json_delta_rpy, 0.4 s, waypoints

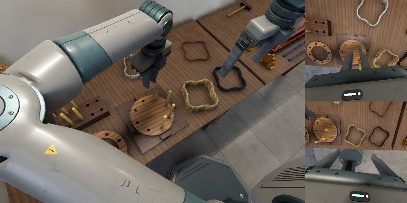R 438 -60 302, 0 0 -100, 0 -100 0, 128. L 568 194 187, 1 0 -100, 34 -94 0, 26. Base. Camera 267 362 701, 39 -24 -89, -45 -89 5

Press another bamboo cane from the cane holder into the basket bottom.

{"right": {"position": {"x": 0.2, "y": 2.0, "z": -0.4}, "rotation": {"roll": -0.1, "pitch": 0.0, "yaw": 0.0}}, "left": {"position": {"x": 20.2, "y": 169.8, "z": -0.3}, "rotation": {"roll": 0.0, "pitch": 0.2, "yaw": 0.0}}}
